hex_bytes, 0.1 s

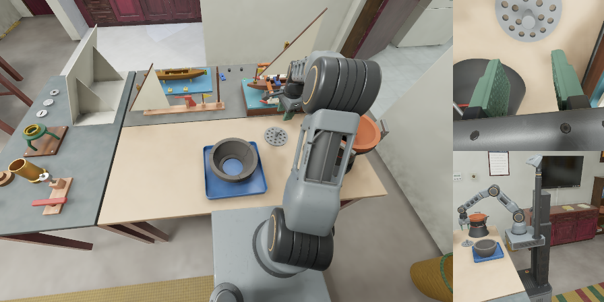R 245 571 558, 0 100 0, -25 0 97, 45. Base. Head -5 57. Camera 738, 0 84 54, 100 0 0

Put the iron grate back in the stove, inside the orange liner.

80580392A800800800848800800800800800
